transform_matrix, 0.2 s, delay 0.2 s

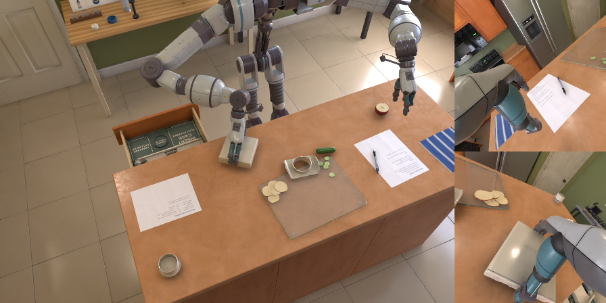R 534 -395 227, -1 0 -100, 79 -62 -1, 119, tips 21 -27 144, 30 142 145, 6 143 146. L 703 342 377, 17 -5 -98, -95 25 -17, 58, tips 21 -5 153, 21 -111 154, 8 -54 93. Base. Camera 1580 -795 1681, -58 19 -79, 37 93 -5
right matrix: 0.617 0.787 -0.008 0.534 0.787 -0.617 0.004 -0.395 -0.002 -0.009 -1.000 0.227; gripper: 0.119; thumb: 0.021 -0.027 0.144; index: 0.030 0.142 0.145; middle: 0.006 0.143 0.146
left matrix: -0.257 -0.952 0.166 0.703 -0.966 0.253 -0.050 0.342 0.006 -0.173 -0.985 0.377; gripper: 0.058; thumb: 0.021 -0.005 0.153; index: 0.021 -0.111 0.154; middle: 0.008 -0.054 0.093
base: 0.000 0.000 0.000

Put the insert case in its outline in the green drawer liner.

right matrix: 0.617 0.787 -0.009 0.532 0.787 -0.617 0.004 -0.397 -0.002 -0.009 -1.000 0.242; thumb: 0.021 -0.008 0.151; index: 0.029 0.126 0.151; middle: 0.006 0.135 0.148
left matrix: -0.258 -0.952 0.166 0.703 -0.966 0.253 -0.050 0.342 0.006 -0.173 -0.985 0.376; index: 0.021 -0.112 0.154
